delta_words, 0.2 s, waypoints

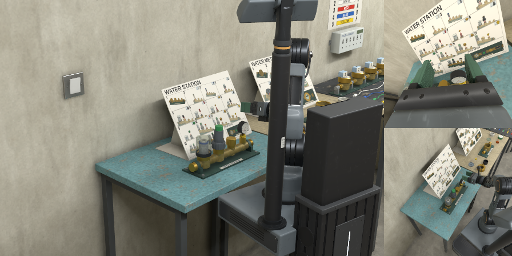R 228 685 2082, -73 14 66, 67 29 68, 66. Camera 885, 0 35 94, 100 0 0

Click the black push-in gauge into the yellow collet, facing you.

R right 11 up 40 near 17
